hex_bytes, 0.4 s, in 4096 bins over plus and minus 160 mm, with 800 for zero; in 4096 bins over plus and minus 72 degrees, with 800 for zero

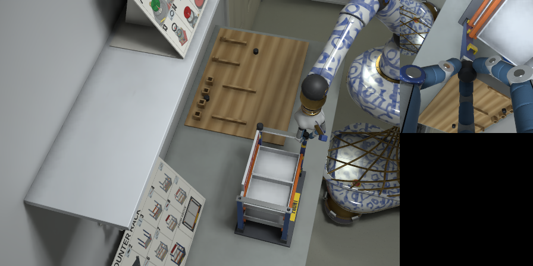R 234 1407 884, 0 100 1, -98 0 19, 16, tips 0 -15 146, 14 9 146, -14 8 146. Base. Camera 1684, -7 84 54, 100 8 0

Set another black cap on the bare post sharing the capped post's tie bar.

800800800800800800DE580078B82888F84B84176285C84D800800800
